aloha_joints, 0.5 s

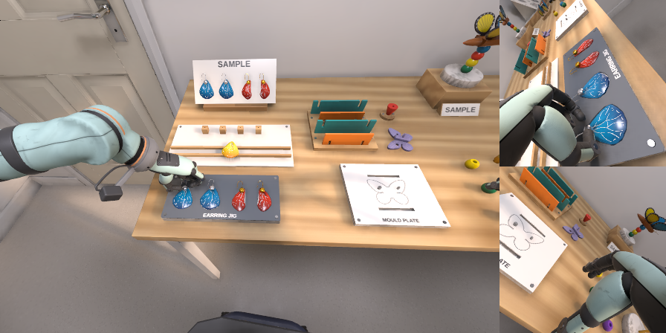R joints -16 86 41 136 95 -82 66, 419 -373 92, 0 0 -100, 100 0 0, 81, tips 13 -10 103, 18 89 104, 3 90 105. L joints 59 86 -46 130 107 -63 11, 433 205 24, -4 8 -100, -44 89 9, 7, tips 15 -25 91, 15 -53 92, 6 -36 62. Torso joints 131. Base. Head 9 38. Camera 223 12 426, 58 12 -81, 14 -99 -4
[1.033, 1.509, -0.800, 2.275, 1.869, -1.091, 0.191, 0.09, 0.015, -0.025, 0.091, 0.015, -0.053, 0.092, 0.006, -0.036, 0.062, -0.287, 1.498, 0.720, 2.369, 1.656, -1.429, 1.149, 1.00, 0.013, -0.010, 0.103, 0.018, 0.089, 0.104, 0.003, 0.090, 0.105, 0.131, 0.000, 0.000, 0.000, 0.151, 0.661]

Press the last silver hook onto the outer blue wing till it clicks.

[0.945, 1.567, -0.744, 2.287, 1.875, -0.942, 0.071, 0.08, 0.015, -0.026, 0.091, 0.015, -0.053, 0.092, 0.006, -0.036, 0.062, -0.286, 1.499, 0.719, 2.369, 1.656, -1.429, 1.150, 1.00, 0.013, -0.010, 0.103, 0.018, 0.089, 0.104, 0.003, 0.090, 0.105, 0.131, 0.000, 0.000, 0.000, 0.150, 0.661]
